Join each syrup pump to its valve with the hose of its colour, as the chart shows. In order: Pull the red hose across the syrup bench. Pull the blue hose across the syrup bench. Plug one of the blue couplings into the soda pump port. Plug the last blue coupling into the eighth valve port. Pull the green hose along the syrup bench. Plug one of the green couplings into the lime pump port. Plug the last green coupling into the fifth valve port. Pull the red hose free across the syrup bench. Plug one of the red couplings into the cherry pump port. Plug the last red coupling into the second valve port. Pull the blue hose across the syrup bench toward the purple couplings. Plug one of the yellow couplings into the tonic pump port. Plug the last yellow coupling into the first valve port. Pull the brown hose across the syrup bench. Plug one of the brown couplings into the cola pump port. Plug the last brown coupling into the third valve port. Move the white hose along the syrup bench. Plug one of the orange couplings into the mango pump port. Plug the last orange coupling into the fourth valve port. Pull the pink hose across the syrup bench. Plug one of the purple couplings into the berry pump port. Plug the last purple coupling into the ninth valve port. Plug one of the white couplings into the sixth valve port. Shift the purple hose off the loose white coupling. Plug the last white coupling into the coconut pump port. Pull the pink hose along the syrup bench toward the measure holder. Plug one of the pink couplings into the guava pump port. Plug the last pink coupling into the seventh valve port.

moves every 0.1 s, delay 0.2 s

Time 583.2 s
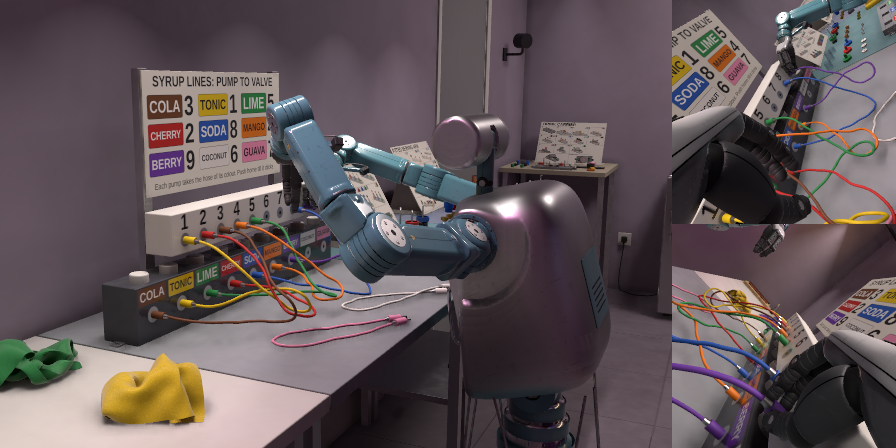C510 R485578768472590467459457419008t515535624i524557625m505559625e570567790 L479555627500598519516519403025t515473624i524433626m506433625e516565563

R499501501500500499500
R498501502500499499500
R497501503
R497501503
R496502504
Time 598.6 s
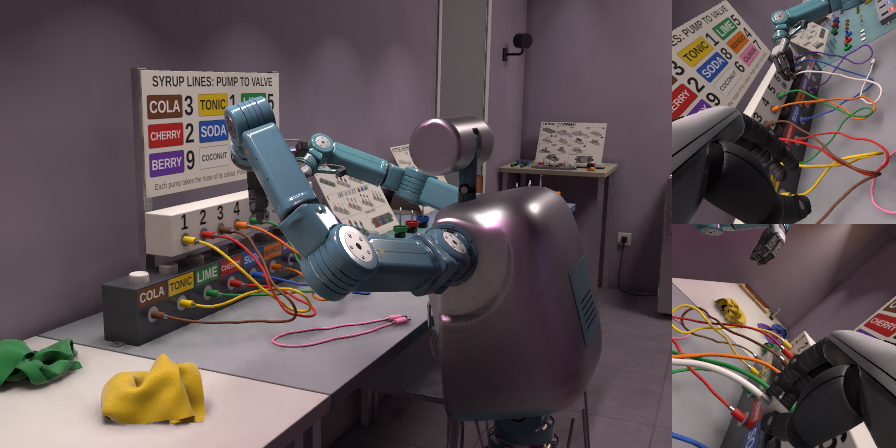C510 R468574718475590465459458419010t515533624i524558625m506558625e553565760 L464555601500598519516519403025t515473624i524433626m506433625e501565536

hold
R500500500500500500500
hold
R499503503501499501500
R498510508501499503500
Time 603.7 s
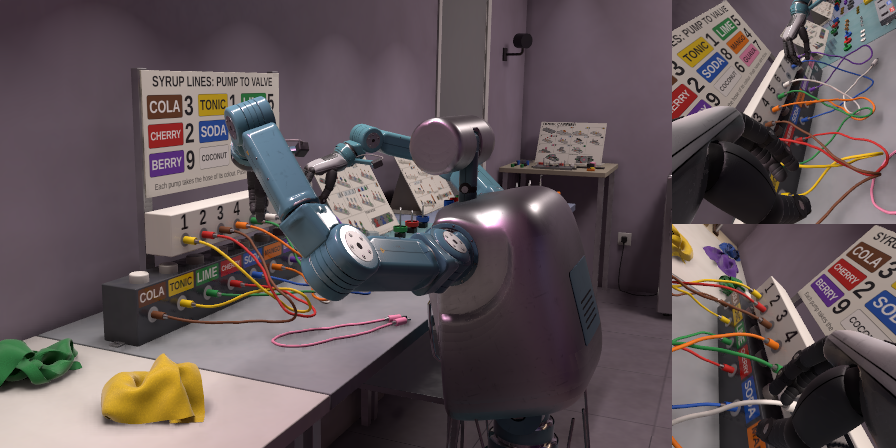C510 R488571723470595497413471461025t516527625i524567625m507567626e585547770 L465555601500598519516519403025t515473624i524433626m506433625e501565536

R526511507498531493500e508488495
R526510507497530493500e502494497
R525510507497528494500e500496498
R521509506498524495500e496499499
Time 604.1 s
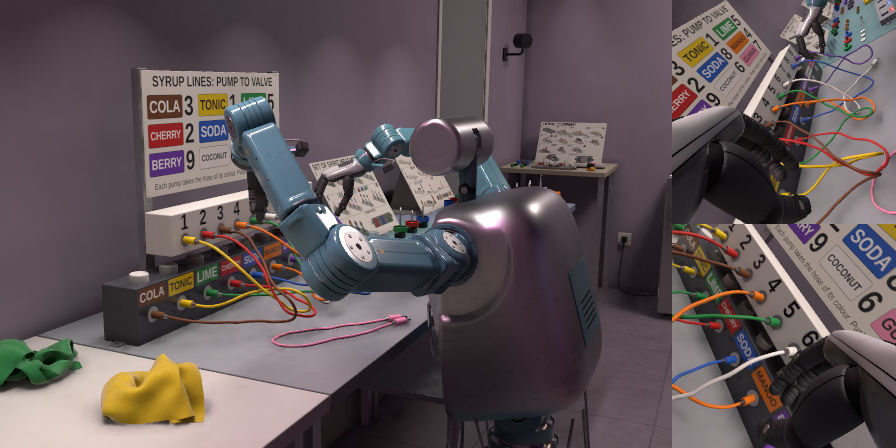C510 R499576727480598507402480504025t516527625i524567625m507567626e590541768 L465555601500598519516519403025t515473624i524433626m506433625e501565536

R513505503499515497500e495501500
R505503501499506498500
hold
hold
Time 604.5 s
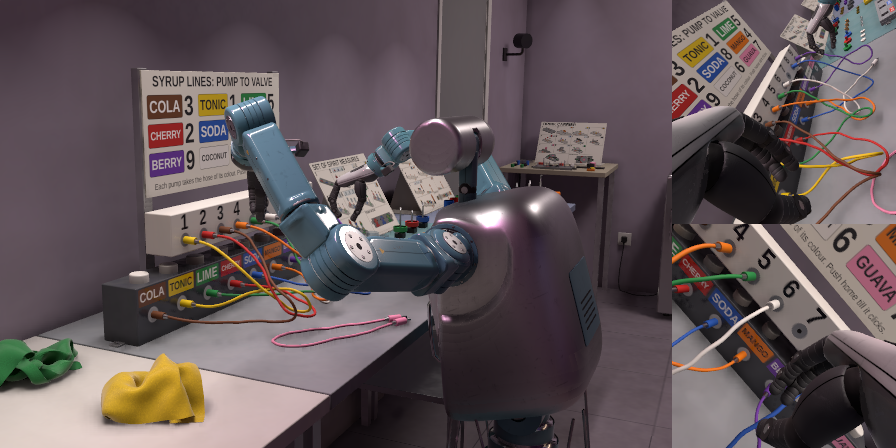C510 R507579729487599509407485533025t516527625i524567625m507567626e589542768 L465555601500598519516519403025t515473624i524433626m506433625e501565536

hold
hold
hold
R500500499
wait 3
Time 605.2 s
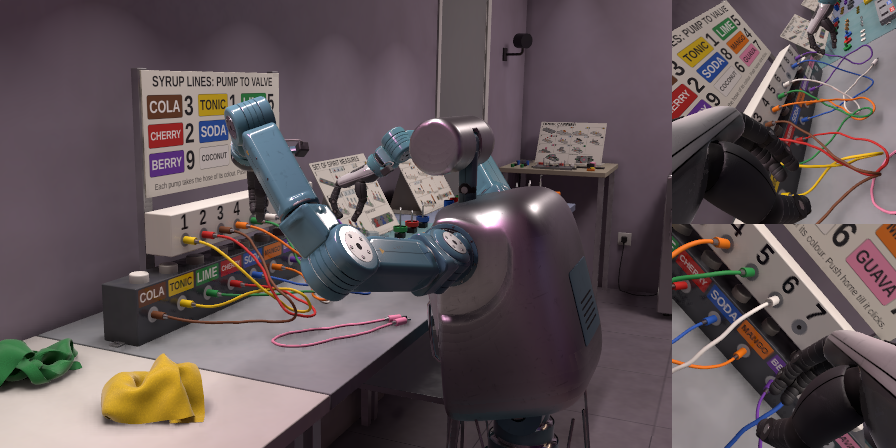C510 R507579729488599508407486533025t516527625i524567625m507567626e589541768 L465555601500598519516519403025t515473624i524433626m506433625e501565536

B496499500
B485499500
B469498500
B457497500
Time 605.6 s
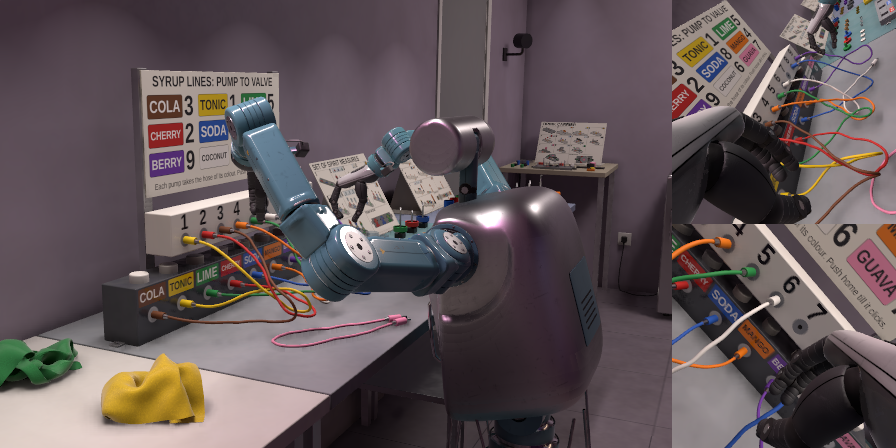C510 R509580728489599508407487533025t516527625i524567625m507567626e591541767 L466556600500598519516519403025t515473624i524433626m506433625e504565535

R503498499 B453496500
B456496500
B467497500
B484499500
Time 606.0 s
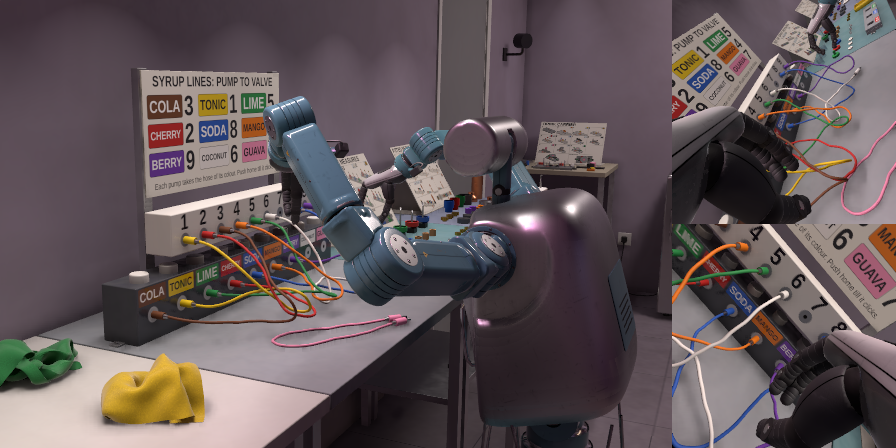C510 R528579720488599508407486533025t516527625i524567625m507567626e610541760 L485555592500598519516519403025t515473624i524433626m506433625e522565528

hold
hold
hold
hold
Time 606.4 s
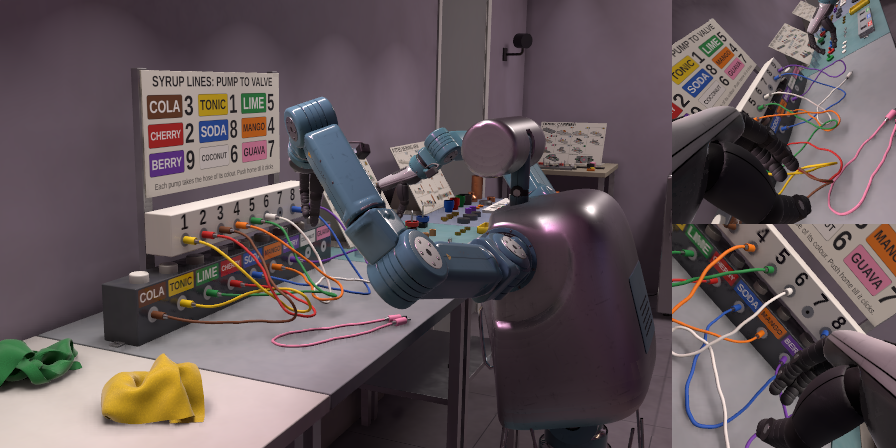C510 R531579719488599508407486533025t516527625i524567625m507567626e613541758 L488556591500598519516519403025t515473624i524433626m506433625e526565526

hold
hold
R502507504499506499500
R505514508498512498500
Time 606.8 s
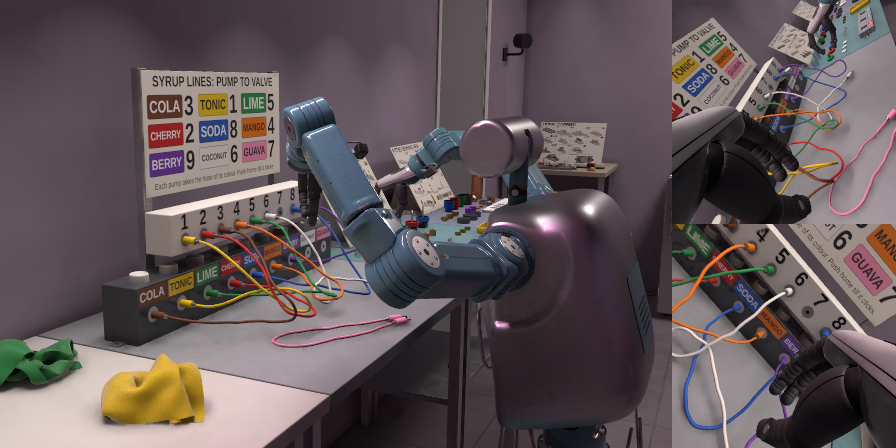C510 R531579719488599508407486533025t516527625i524567625m507567626e613541758 L489555591500598519516519403025t515473624i524433626m506433625e525565526

R506520511498516497500
R507522513498518497500
R507523513497519497500
R507523513497519498500
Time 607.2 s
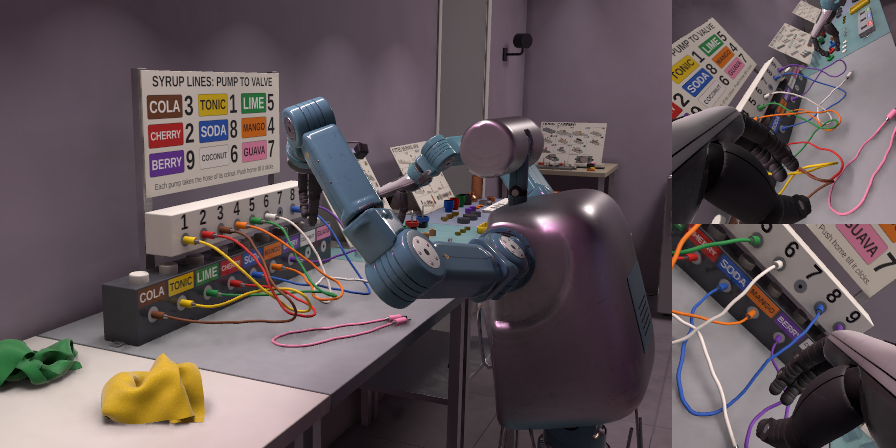C510 R534587723493600507415491553025t516527625i524567625m507567626e611542758 L489555591500598519516519403025t515473624i524433626m506433625e525565526

R507524513497518498500e495502500
R507526512497518498500
R506531510497514498500
R503534506498509499500
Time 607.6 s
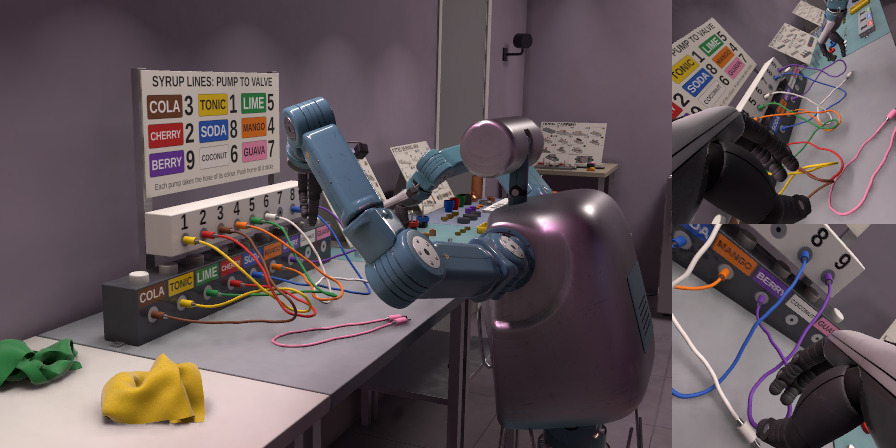C510 R537597729498600503433496574025t516527625i524567625m507567626e609544758 L489555591500598519516519403025t515473624i524433626m506433625e526565526

R502523503
R501508501500501500500
hold
R500500500
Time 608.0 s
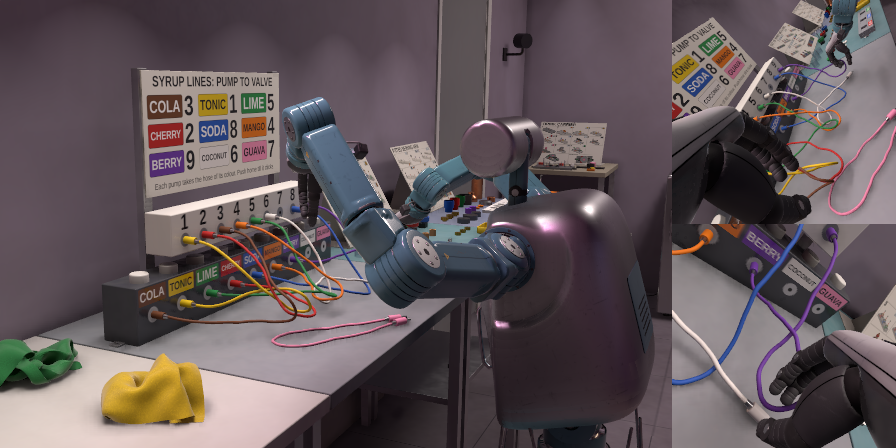C510 R538607730499600501439498579025t516527625i524567625m507567626e607548760 L489555591500598519516519403025t515473624i524433626m506433625e526565526

hold
hold
R499500500
hold
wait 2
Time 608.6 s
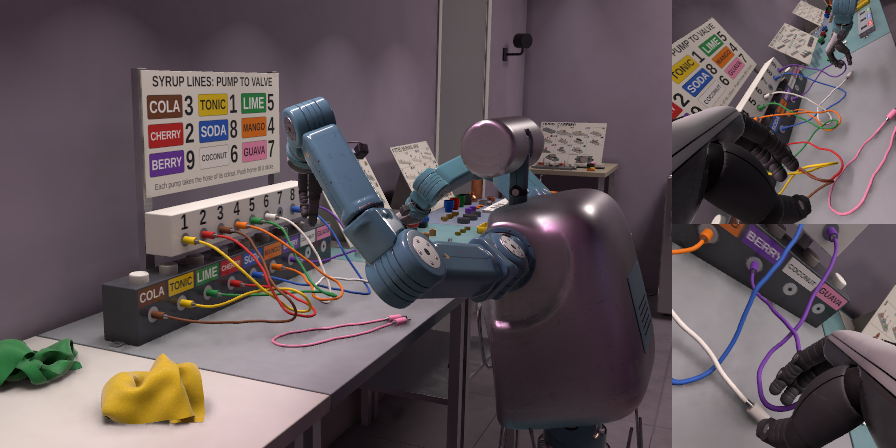C510 R538607730499600501439498579025t516527625i524567625m507567626e607548760 L489555591500598519516519403025t515473624i524433626m506433625e526565526

R505511499501501499500
R509523499502501498500
R506527500e494507501
R502524501500500499500m500499499
R497515506500500499500
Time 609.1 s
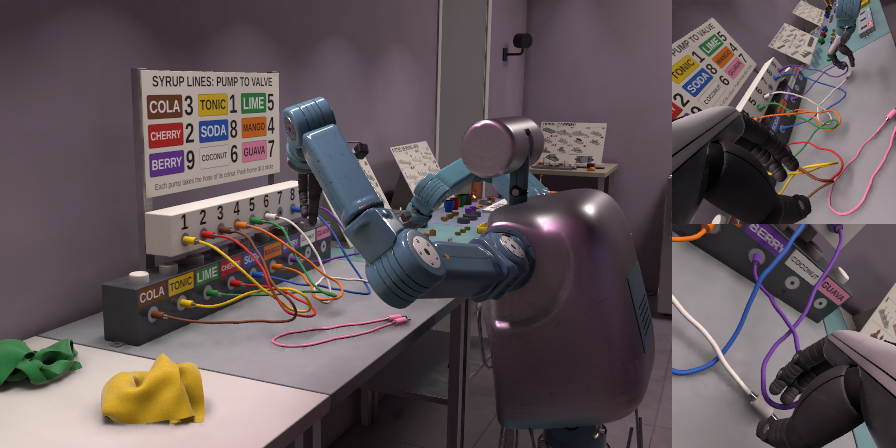C510 R540613730501600503440498580025t516527625i524567625m507568626e605550760 L489555591500598519516519403025t515473624i524433626m506433625e525565526

R493507510
R491503512m499498499
R491502512
R493506509
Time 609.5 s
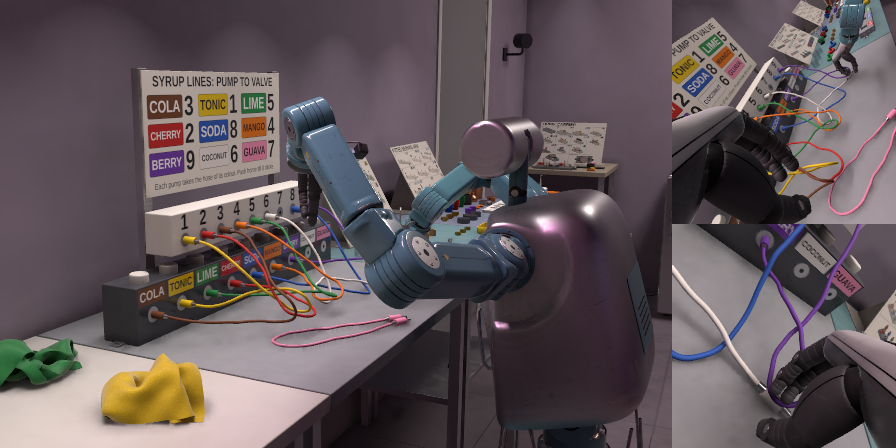C510 R538618733502600503440498580025t516527625i524567625m507567625e604553761 L489555591500598519516519403025t515473624i524433626m506433625e525565526

R496509506
R498510503
R500509501m501501501
R500506500
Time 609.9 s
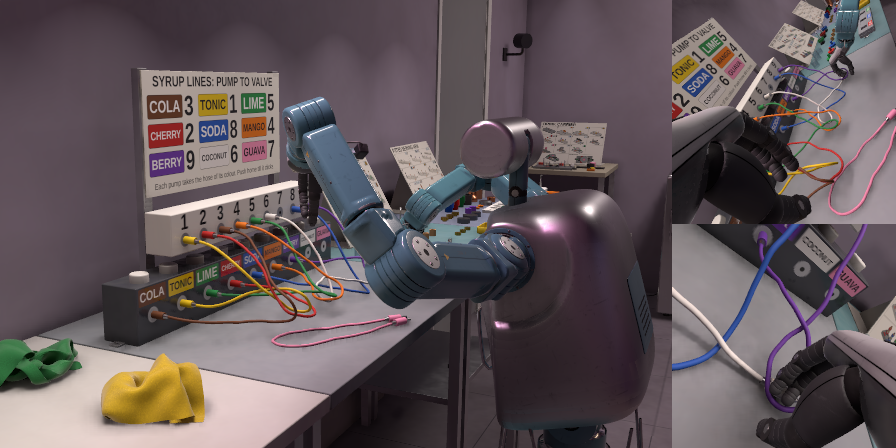C510 R536621737502600503440498580024t516527625i524566625m506566625e604555762 L489555591500598519516519403025t515473624i524433626m506433625e525565526

hold
hold
Rt499505500i500497501m500495500
Rt499506500i500496501m500494500
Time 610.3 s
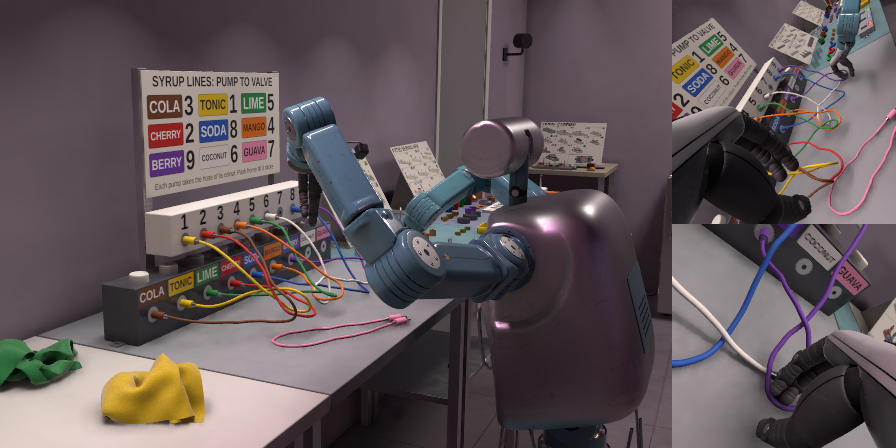C510 R536622737501600504440498580025t516527625i523566625m507567626e604555762 L489555591500598519516519403025t515473624i524433626m506433625e525565526

Rt500506500i500495500m500494500
R501503499t500506499i500493499m500493499
Rt500505500i500492499m499493499
Rt500504500m499493499
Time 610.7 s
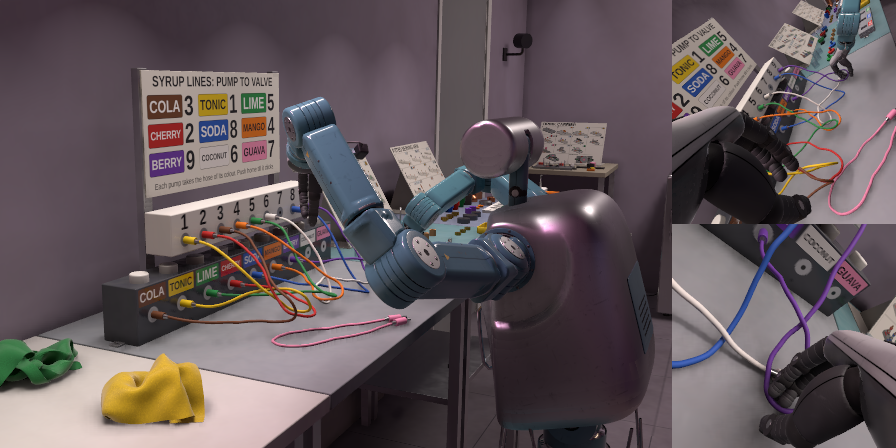C510 R535622737501600504440497580015t515533625i523563626m507562626e604555762 L489555591500598519516519403025t515473624i524433626m506433625e525565526

Rt500504500i500500499m500494499
Rt500505500m500494500
Rt500505500i500501500m500494500
Rt500505500i500501500m500493499
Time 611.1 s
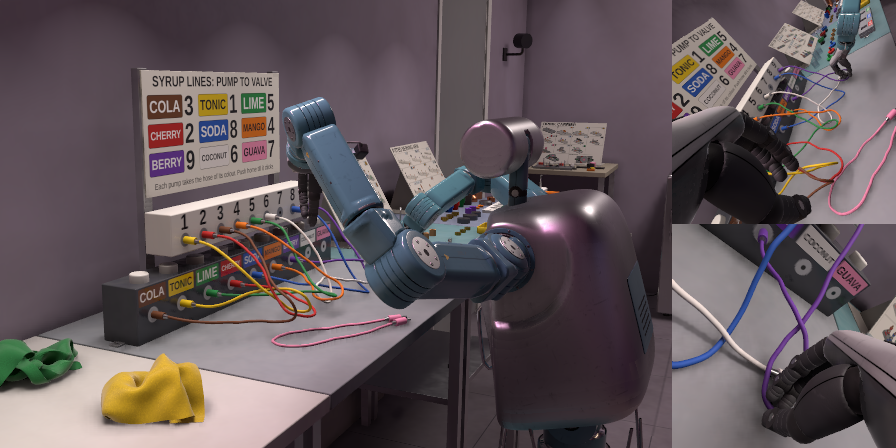C510 R535622737501600504440497580005t515538624i524559625m507556626e604556762 L489555591500598519516519403025t515473624i524433626m506433625e525565526

Rt500506500i500502501m500492499
Rm499497499
Ri500501500m499495497
Rt501510496i500496499m498491495
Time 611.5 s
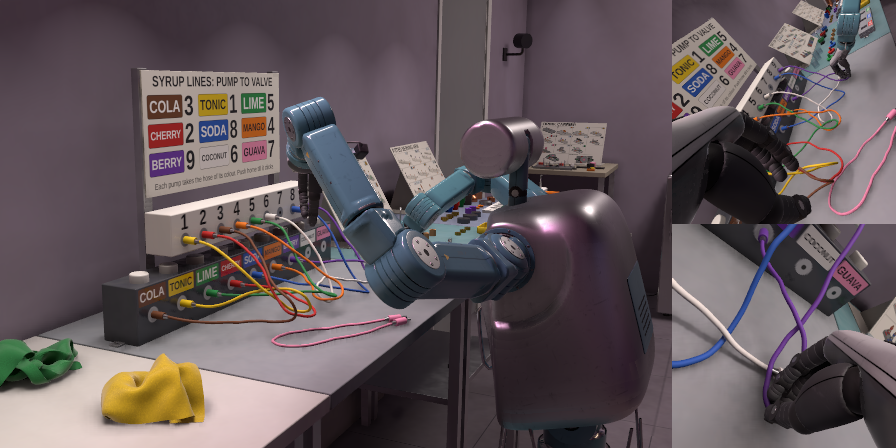C510 R535622737501600504440498580000t515543625i523560625m508553628e604555762 L489555591500598519516519403025t515473624i524433626m506433625e525565526

Rt502521492i499489497m498484493
R500500500500500500500t503529486i498485495m497480490
Rt502526487i498488496
Ri498489496
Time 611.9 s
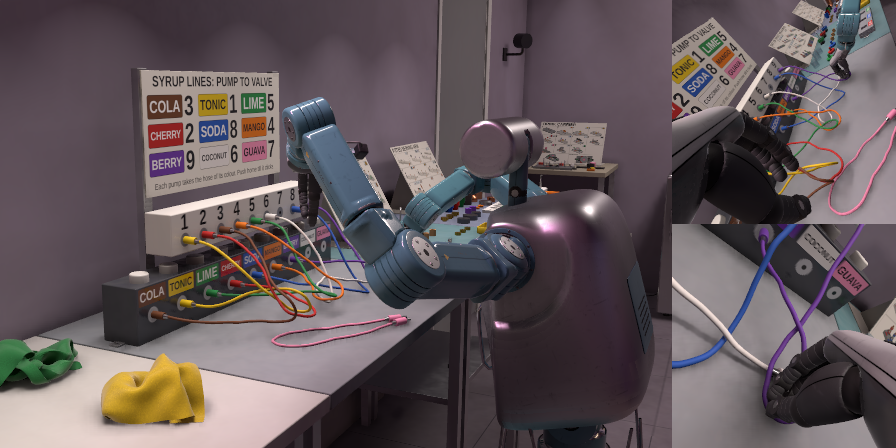C510 R535622737501600504440498580000t516549624i523556624m506551627e604555762 L489555591500598519516519403025t515473624i524433626m506433625e525565526

Rt502525487
R500500500500500500500i498488495
hold
hold
